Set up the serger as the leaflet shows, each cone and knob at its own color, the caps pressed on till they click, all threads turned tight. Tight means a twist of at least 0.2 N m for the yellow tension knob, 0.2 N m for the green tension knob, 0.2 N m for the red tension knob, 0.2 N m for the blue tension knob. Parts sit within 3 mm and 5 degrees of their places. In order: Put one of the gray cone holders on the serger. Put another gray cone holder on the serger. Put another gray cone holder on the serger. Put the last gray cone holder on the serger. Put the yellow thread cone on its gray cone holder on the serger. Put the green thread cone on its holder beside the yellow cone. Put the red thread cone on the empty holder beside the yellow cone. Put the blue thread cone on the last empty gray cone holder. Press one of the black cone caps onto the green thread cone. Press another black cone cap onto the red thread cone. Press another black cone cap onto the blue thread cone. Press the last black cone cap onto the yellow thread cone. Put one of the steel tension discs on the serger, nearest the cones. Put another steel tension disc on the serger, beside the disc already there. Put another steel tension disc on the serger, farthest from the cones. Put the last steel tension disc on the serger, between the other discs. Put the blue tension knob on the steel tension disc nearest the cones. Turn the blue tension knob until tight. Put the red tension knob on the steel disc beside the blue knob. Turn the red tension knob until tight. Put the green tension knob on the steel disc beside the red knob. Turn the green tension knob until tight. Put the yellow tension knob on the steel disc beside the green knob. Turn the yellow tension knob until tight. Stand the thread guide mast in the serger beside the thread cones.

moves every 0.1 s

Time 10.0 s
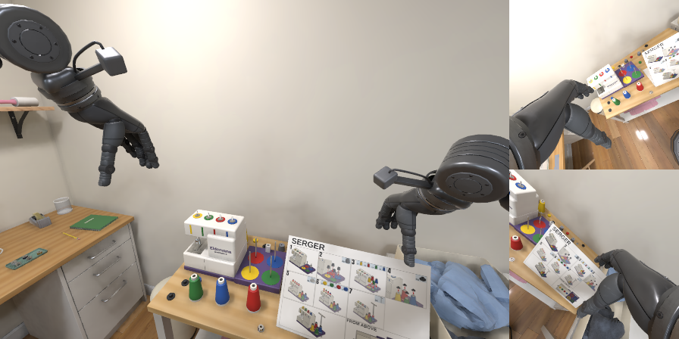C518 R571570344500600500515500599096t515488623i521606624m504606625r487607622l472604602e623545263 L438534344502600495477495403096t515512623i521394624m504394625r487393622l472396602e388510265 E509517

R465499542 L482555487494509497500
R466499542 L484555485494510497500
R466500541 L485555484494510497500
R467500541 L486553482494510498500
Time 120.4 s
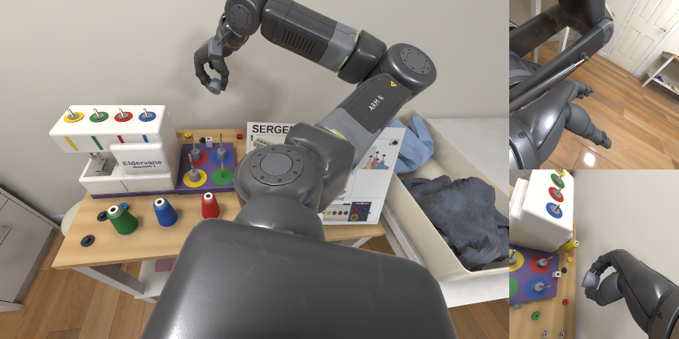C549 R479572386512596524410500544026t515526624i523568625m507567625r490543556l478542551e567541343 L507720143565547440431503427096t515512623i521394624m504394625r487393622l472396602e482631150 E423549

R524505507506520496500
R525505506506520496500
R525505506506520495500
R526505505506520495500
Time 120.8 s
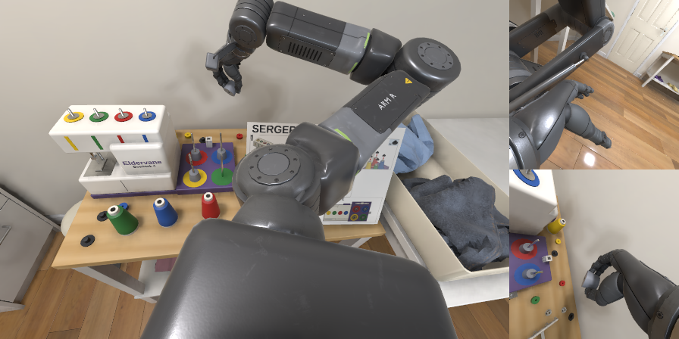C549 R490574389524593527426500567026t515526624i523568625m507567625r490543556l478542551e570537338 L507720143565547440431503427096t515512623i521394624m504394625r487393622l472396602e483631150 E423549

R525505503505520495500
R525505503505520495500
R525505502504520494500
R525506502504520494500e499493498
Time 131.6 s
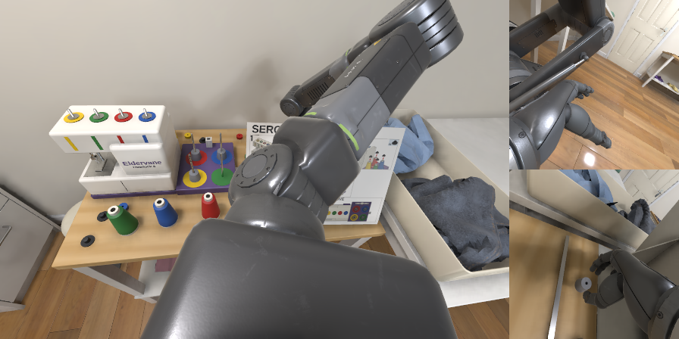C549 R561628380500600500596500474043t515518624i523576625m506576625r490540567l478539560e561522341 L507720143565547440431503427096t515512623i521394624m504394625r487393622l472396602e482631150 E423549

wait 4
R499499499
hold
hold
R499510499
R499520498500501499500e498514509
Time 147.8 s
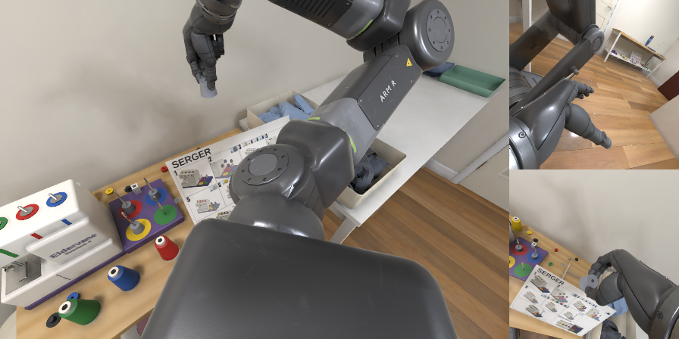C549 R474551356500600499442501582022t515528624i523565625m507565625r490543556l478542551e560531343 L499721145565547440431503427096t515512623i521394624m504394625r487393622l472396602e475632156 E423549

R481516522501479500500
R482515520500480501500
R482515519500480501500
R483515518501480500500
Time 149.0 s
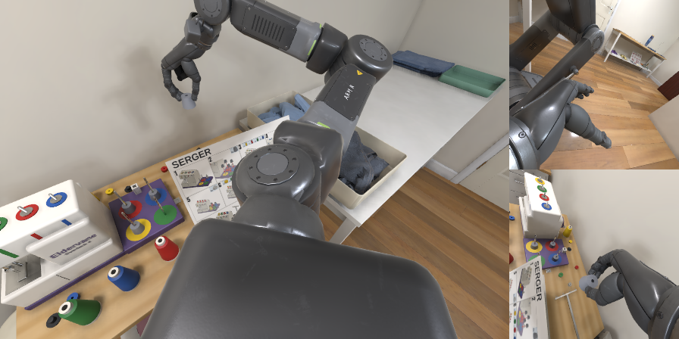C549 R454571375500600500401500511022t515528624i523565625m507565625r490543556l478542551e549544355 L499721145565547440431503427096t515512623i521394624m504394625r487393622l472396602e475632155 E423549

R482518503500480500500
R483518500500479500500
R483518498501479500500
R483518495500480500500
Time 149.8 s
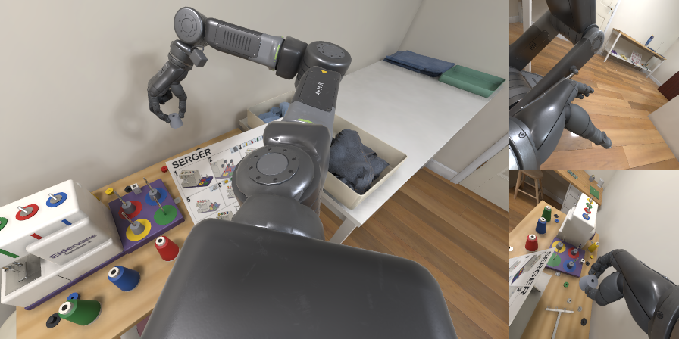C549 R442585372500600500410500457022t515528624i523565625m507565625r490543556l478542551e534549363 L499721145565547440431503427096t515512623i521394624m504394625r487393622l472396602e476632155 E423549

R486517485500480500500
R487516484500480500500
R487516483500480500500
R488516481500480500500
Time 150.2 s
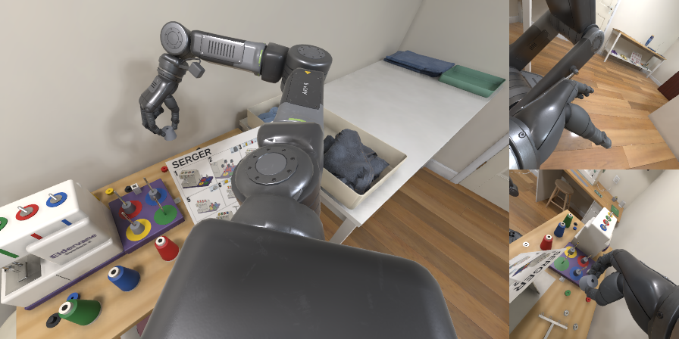C549 R437592366500600500425500434022t515528624i523565625m507565625r490543556l478542551e526551365 L499721145565547440431503427096t515512623i521394624m504394625r487393622l472396602e476632155 E423549

R488516480500479500500
R488516479500479500500
R488515479500480500500
R488516477500480500500
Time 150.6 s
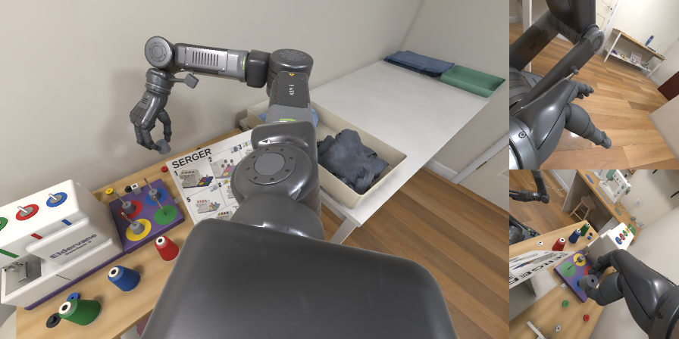C549 R433599359500600500447500415022t515528624i523565625m507565625r490543556l478542551e518554367 L499721145565547440431503427096t515512623i521394624m504394625r487393622l472396602e476632155 E423549

R489516477500480500500
R489517475500479499500
R489518475500479500500
R489519473500480500500
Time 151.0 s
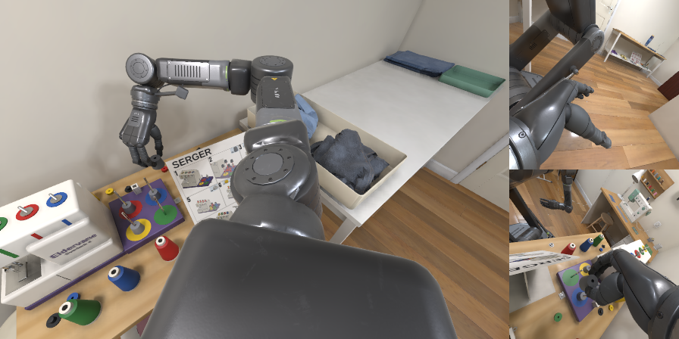C549 R429606349500600500472500404022t515528624i523565625m507565625r490543556l478542551e508557368 L499721145565547440431503427096t515512623i521394624m504394625r487393622l472396602e476632155 E423549

R490520472500480500500e474507499
R490522470500480500500
R490524471500480500500
R493524478500485500500
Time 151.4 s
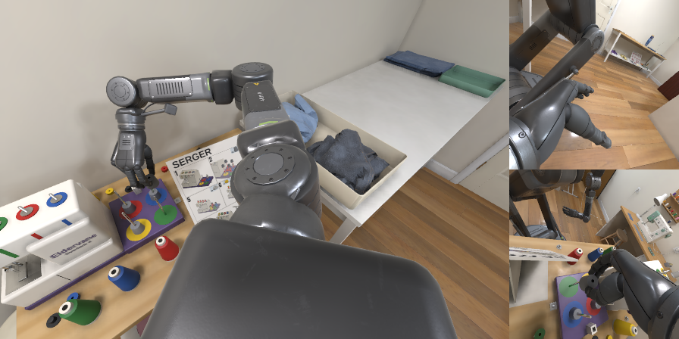C549 R426615338500600500500500400022t515528624i523565625m507565625r490543556l478542551e497561367 L499721145565547440431503427096t515512623i521394624m504394625r487393622l472396602e476632155 E423549

R496521488500491500500
R498513495500496500500t502526491i499487496m499488496
hold
hold
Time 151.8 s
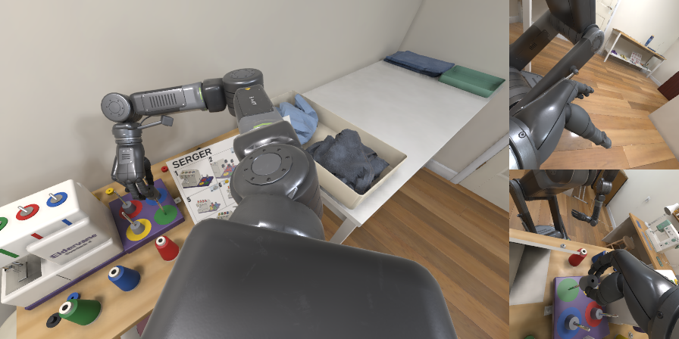C549 R425621335500600500508500400022t515528624i524565625m506565625r490543556l478542551e494563366 L499721145565547440431503427096t515512623i521394624m504394625r487393622l472396602e476632155 E423549

hold
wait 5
R500500499
R500501499499500500500
R500503499
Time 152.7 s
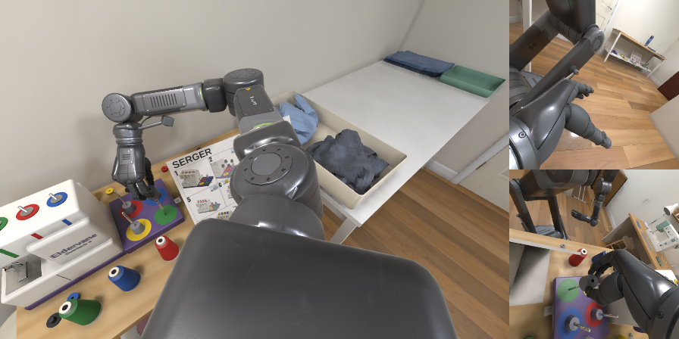C549 R425621335500600499508499400022t515528624i524565625m506565626r490543556l478542551e494563366 L499721145565547440431503427096t515512623i521394624m504394625r487393622l472396602e476632155 E423549

R499504499
R499505499
R499507499
R499510499
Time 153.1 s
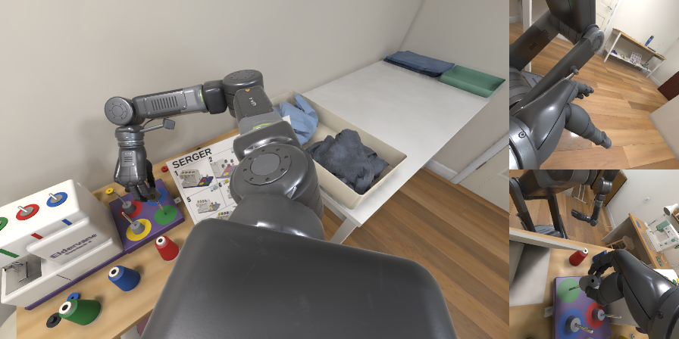C549 R425624335500600499508499400022t515528624i524565625m506565626r490543556l478542551e494564366 L499721145565547440431503427096t515512623i521394624m504394625r487393622l472396602e476632155 E423549

R499515499
R499528500
R499540500
R500547500
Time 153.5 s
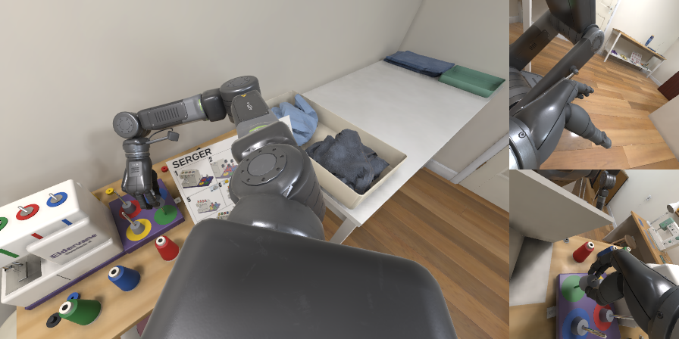C549 R425636335500600499508499400022t515528624i524565625m506565626r490543556l478542551e492568365 L499721145565547440431503427096t515512623i521394624m504394625r487393622l472396602e476632155 E423549

R500547499e491513496
R499536499e492511496
R499524499e494508497
R499513500
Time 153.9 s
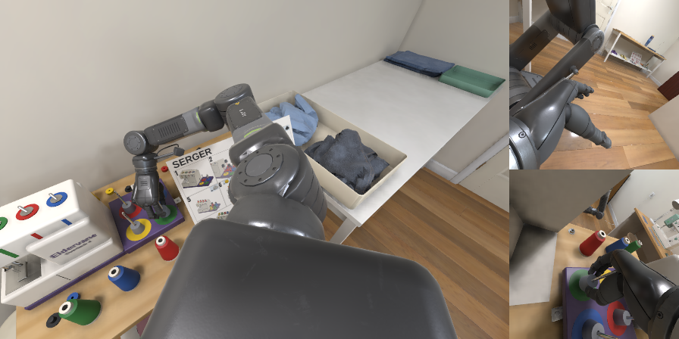C549 R425649335500600499508499400022t515528624i524565625m506565626r490543556l478542551e490572364 L499721145565547440431503427096t515512623i521394624m504394625r487393622l472396602e476632155 E423549

R500508499
R499503499
hold
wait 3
R499499500500501500500t501513496i499493498m500494498
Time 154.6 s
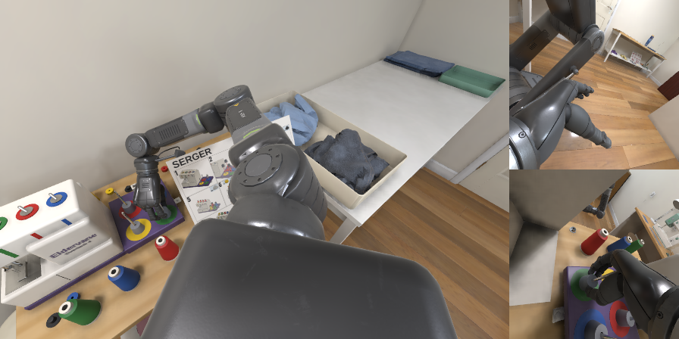C549 R425650335500600499508499400022t515528624i524565625m506565626r490543556l478542551e489573363 L499721145565547440431503427096t515512623i521394624m504394625r487393622l472396602e476632155 E423549

R499499500500502500500t500499500i500499500m500499500
R499500500500501500500i500501500m500501500
R500500499500499500500t500499500i500502500m500502500
R500500499500499500500t500499500i500503500m500502500
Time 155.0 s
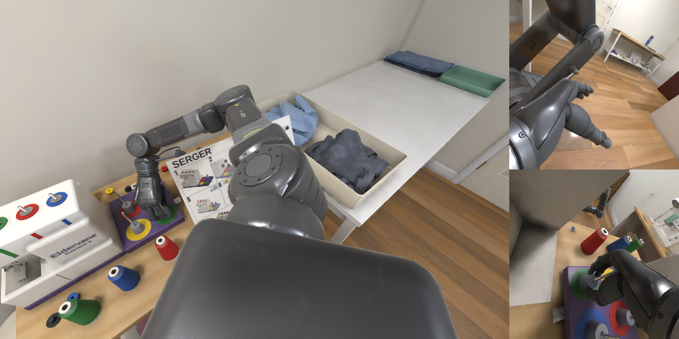C549 R425650335500600499507499400027t515525624i525567625m506567626r490543556l478542551e489573364 L499721145565547440431503427096t515512623i521394624m504394625r487393622l472396602e476632155 E423549

R499499499500501500500t500498500i500503500m500503500
R499499500500501500500t500492500i500508500m500508500r500500503l500499503
R499497500500499500500t500488500i499513500m500513499r500499504
R500490499r500498507l501498506
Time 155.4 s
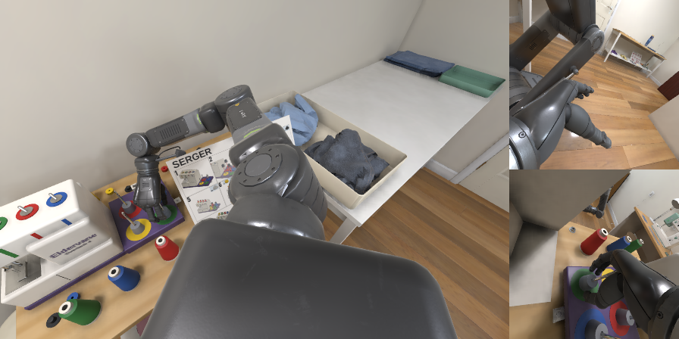C549 R425650335499600498508499400047t515516624i524578625m506578625r490542559l478541554e490573364 L499721145565547440431503427096t515512623i521394624m504394625r487393622l472396602e476632155 E423549

R499478499l500499503
R499461499r500501503l500500503
R499447500r500500502l500500502
R498441499500503499500r500500502
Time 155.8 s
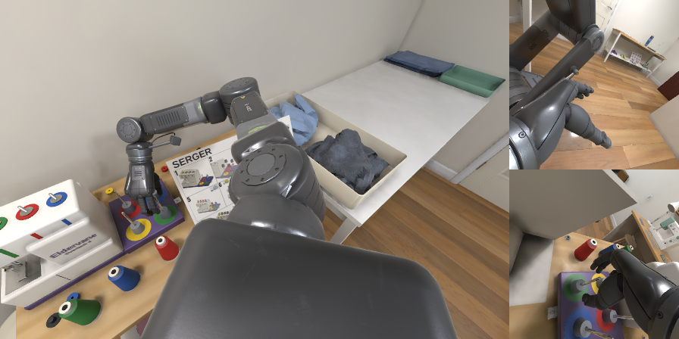C549 R425634335499600499508499400054t515513624i524581625m506581625r490541564l478540558e492569365 L499721145565547440431503427096t515512623i521394624m504394625r487393622l472396602e476632155 E423549

R497441500500507498500
R494447500500513498500r500499501l501500501e508482504
R489453501500517497500r500499501e506483503
R483459502500520497500
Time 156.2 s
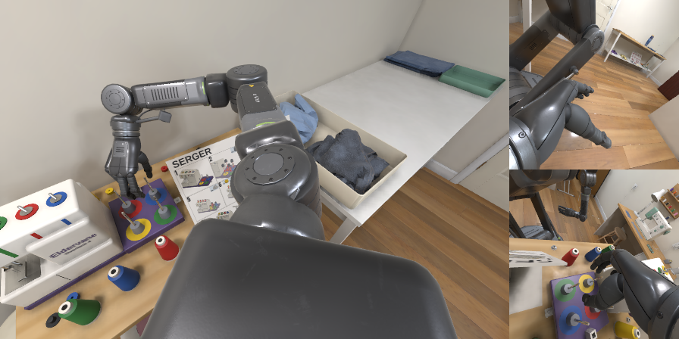C549 R422614336502600499489499401054t515512624i524581625m506581625r490540566l479540559e496561367 L499721145565547440431503427096t515512623i521394624m504394625r487393622l472396602e477632155 E423549

R478465503499520497500l500499501
R474472504499520497500
R472477504499520497500
R469481505499521497500
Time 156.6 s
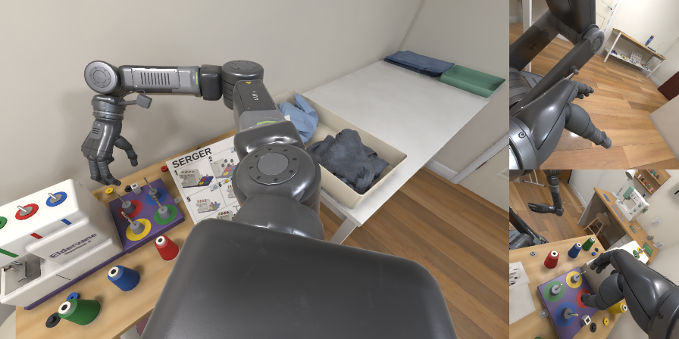C549 R413603337506600496462499407054t515512624i524581625m506581625r490540566l478539560e493559366 L499721145565547440431503427096t515512623i521394624m504394625r487393622l472396602e477632155 E423549

R468485505499521498500
R468488506499521498500
R469491506499520498500
R469493506499520498500
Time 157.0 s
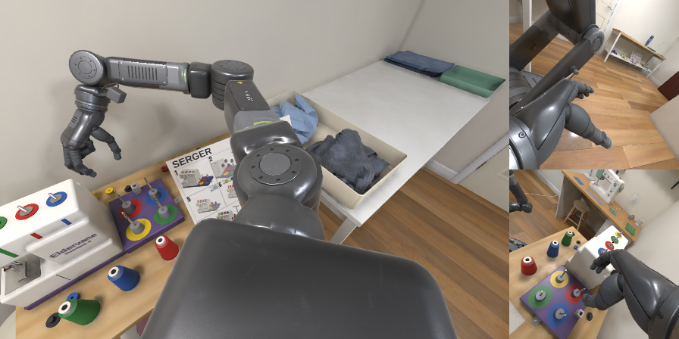C549 R401599340507599493438499421054t515512624i524581625m506581625r490540566l478539560e487558365 L499721145565547440431503427096t515512623i521394624m504394625r487393622l472396602e477632155 E423549

R469495505499520498500
R469497505499521498500
R470498505498521498500
R470499505498521499500e485497495
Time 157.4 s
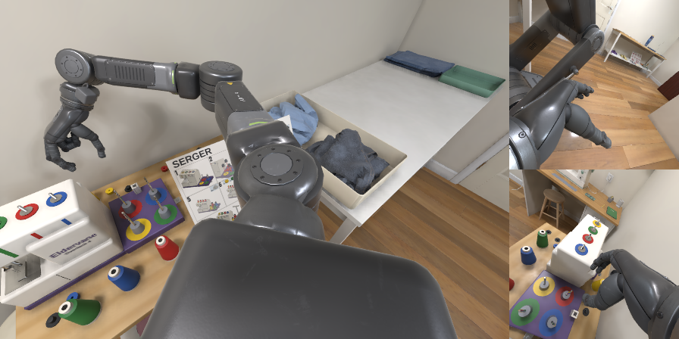C549 R389598342508599488419499442054t515512624i524581625m506581625r490540566l478539560e480558363 L499721145565547440431503427096t515512623i521394624m504394625r487393622l472396602e477632155 E423549

R470500506498520499500e485495495 Le498499502
R470502505498520499500
R470504505498520499500
R471504505498520499500
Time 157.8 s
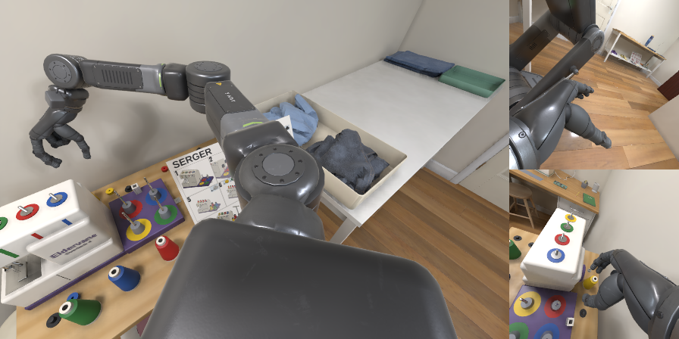C549 R377599344506598483406499466054t515512624i524581625m506581625r490540566l478539560e474558361 L499721145565547440431503427096t515512623i521394624m504394625r487393622l472396602e476632155 E423549

R471506505498521499500
R471510505498521499500
R472512505498520500500
R473516505498520500500
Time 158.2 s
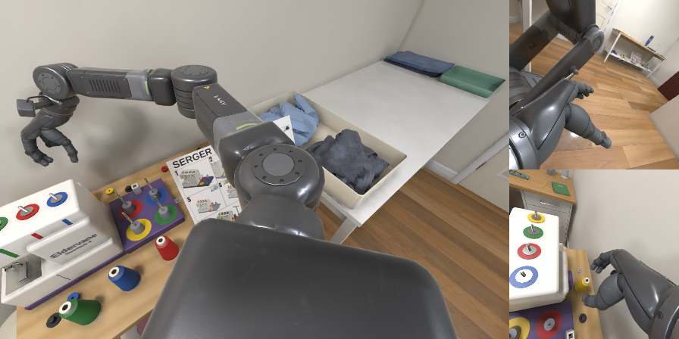C549 R366603347501598478400500493054t515512624i524581625m506581625r490540566l478539560e467558358 L499721145565547440431503427096t515512623i521394624m504394625r487393622l472396602e476632155 E423549

R474518505498521500500
R476523504498521501500
R478527504498520501500e488505491
R482531503497520501500
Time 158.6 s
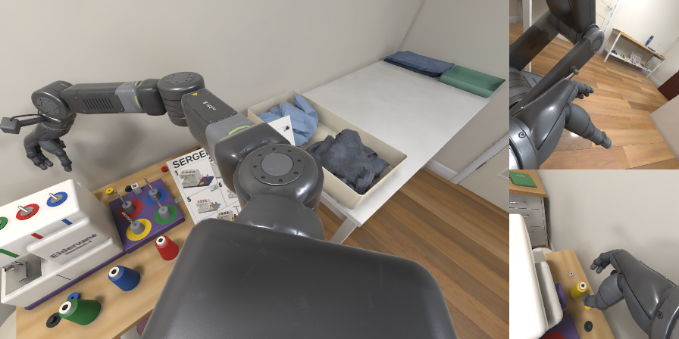C549 R357613349495597476402500521054t515512624i524581625m506581625r490540566l478539560e462561354 L499721145565547440431503427096t515512623i521394624m504394625r487393622l472396602e477632155 E423549

R485534503497520501500
R490541502498521501500
R493544500498520501500
R496539500499515501500
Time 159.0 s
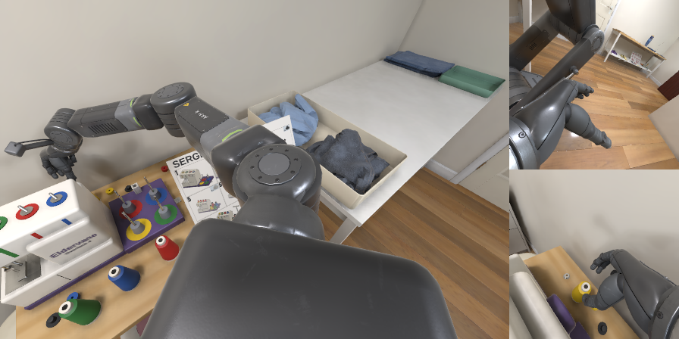C549 R353629349487596475411500546054t515512624i524581625m506581625r490540566l478539560e458566350 L499721145565547440431503427096t515512623i521394624m504394625r487393622l472396602e477632155 E423549

R498528500499508501500
R500514500
R500505499500501500500
hold
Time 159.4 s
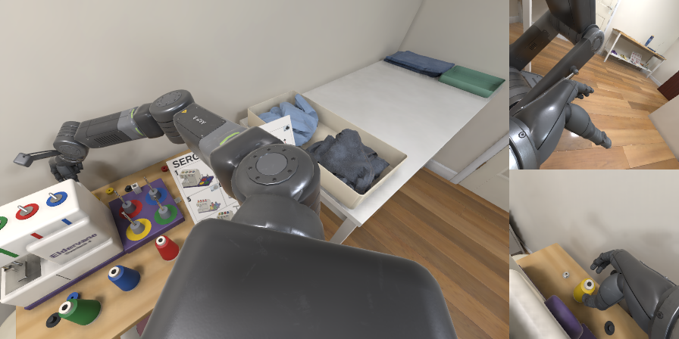C549 R352634349485596475414500550054t515512624i524581625m506581625r490540566l478539560e457569349 L499721145565547440431503427096t515512623i521394624m504394625r487393622l472396602e477632155 E423549

hold
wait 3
R501499500
hold
hold
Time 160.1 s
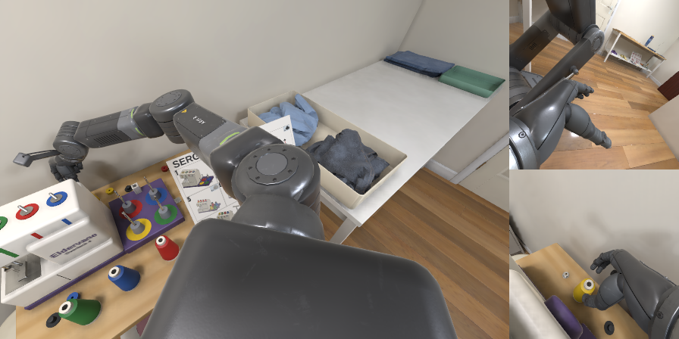C549 R352634349485596475414500551054t515512624i524581625m506581625r490540566l478539560e457569349 L499721145565547440431503427096t515512623i521394624m504394625r487393622l472396602e477632155 E423549

R500499499
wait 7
R501507499
R501516500
R501523500
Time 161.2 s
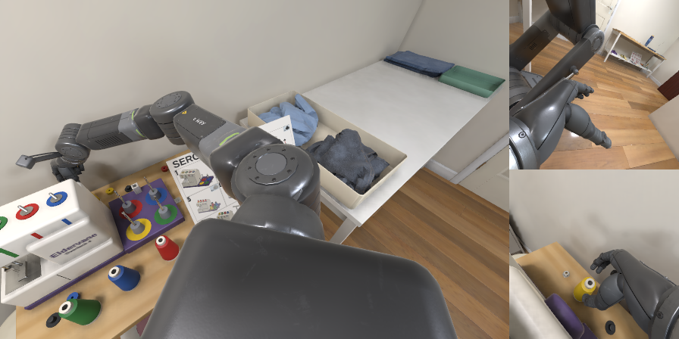C549 R353637349485596475414500550054t515512624i524581625m506581625r490540566l478539560e457570348 L499721145565547440431503427096t515512623i521394624m504394625r487393622l472396602e477632155 E423549

R500522500
R500519499e496507494
R500515499
R500508500
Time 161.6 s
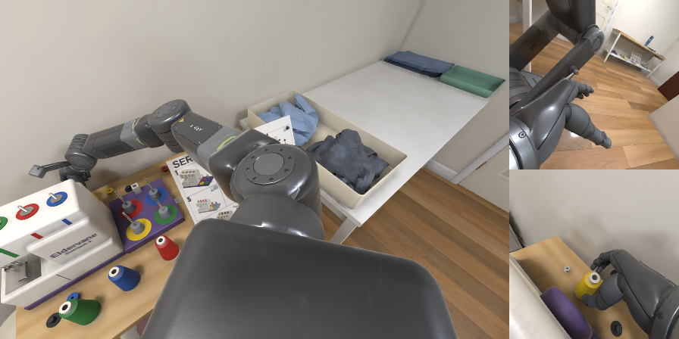C549 R353645349485596475414500550054t515512624i524581625m506581625r490540566l478539560e455574346 L499721145565547440431503427096t515512623i521394624m504394625r487393622l472396602e477632155 E423549

hold
R500500500
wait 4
Rt500506500i500494500m500495500
Rt500512500i500489500m500489500
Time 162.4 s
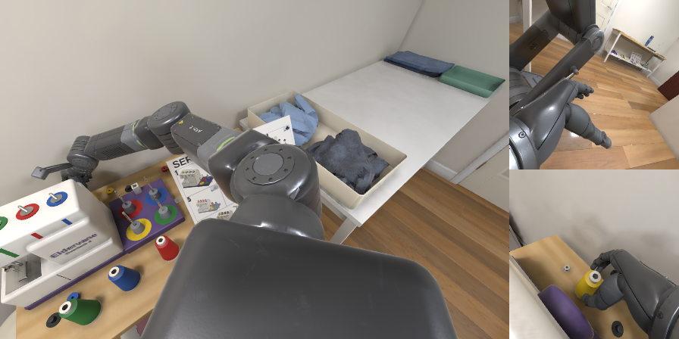C549 R353646349485596475414500550052t515514624i524580625m506580625r490540566l478539560e455575346 L499721145565547440431503427096t515512623i521394624m504394625r487393622l472396602e477632155 E423549

Rt500512500i500488500m500489500
Rt500502500i500499500m500499500
Rt501511498i499496499m500497499r500501498l501501498
Rt502523494i499490498m500491497r500500497
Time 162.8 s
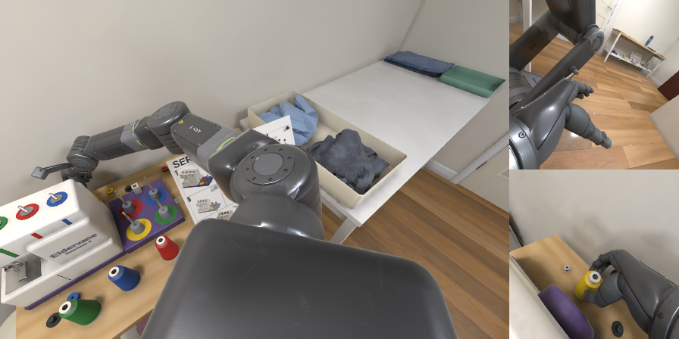C549 R353646349485596475414500550037t515522624i524573625m506573625r490540565l478539559e455575346 L499721145565547440431503427096t515512623i521394624m504394625r487393622l472396602e477632155 E423549

Rt503529491i499485496m500487495r500500497l501500497
Rm500487495r500500497l501500497
R500493500t503528491i498483496m500484495r500500497
R500483500r500500497l500500498
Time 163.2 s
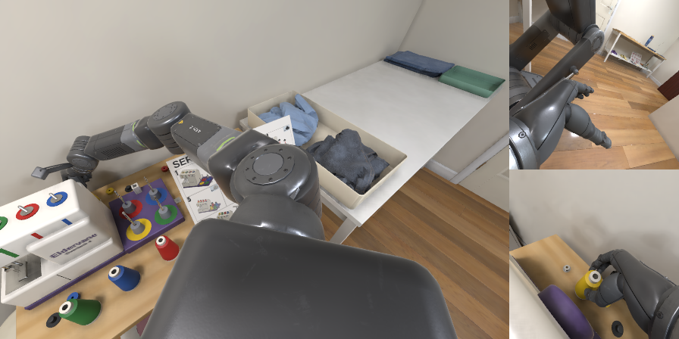C549 R353646349486596475414500550033t515524624i524572625m506572624r490540562l479540556e455574346 L499721145565547440431503427096t515512623i521394624m504394625r487393622l472396602e477632155 E423549

R500466499500501500500r500500497l500500498
R501450499t502530490m499486495l500500498
R503439498r500501497l500501498
R505437498500501500500e511469514
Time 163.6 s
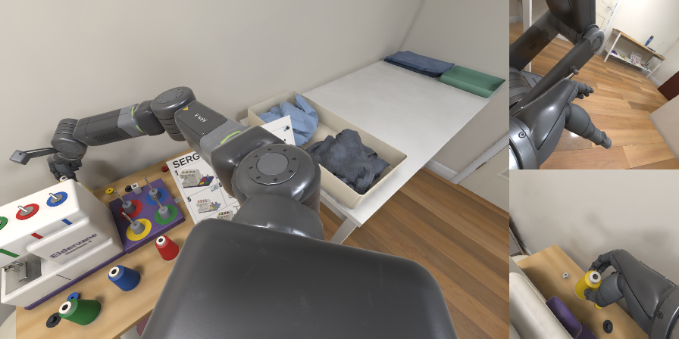C549 R353629349485596475414500551033t515523624i524571625m505571625r490540558l479540553e458567351 L499721145565547440431503427096t515512623i521394624m504394625r487393622l472396602e477632155 E423549

R507437496e512470513
R508437495500501500500t503530490r500501499l500501498e512470511
R512439493500501500500e512474510
R516439491e515474510 Le500500500
